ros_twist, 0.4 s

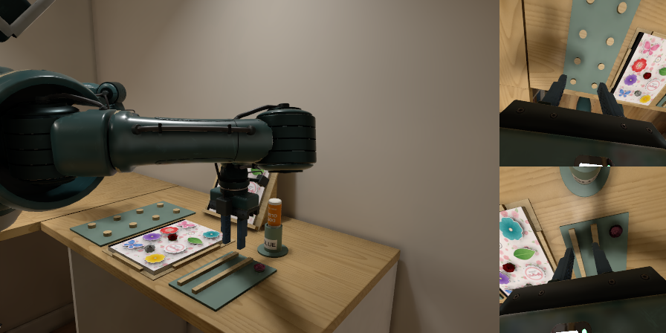R 448 -198 55, 1 0 -100, 2 -100 0, 34. L 420 231 171, 0 -1 -100, -1 -100 1, 57. Base. Camera -149 -717 419, 76 61 -23, 63 -78 2

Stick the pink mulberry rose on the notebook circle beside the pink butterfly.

right_twist: {linear: {x: 0.019, y: -0.151, z: -0.040}, angular: {x: 0.00, y: 0.01, z: -0.03}}
right_gripper: {position: 0.034}
left_twist: {linear: {x: 0.000, y: 0.000, z: 0.000}, angular: {x: 0.00, y: 0.00, z: 0.00}}
left_gripper: {position: 0.057}
cmd_vel: {linear: {x: 0.000, y: 0.000}, angular: {z: 0.000}}
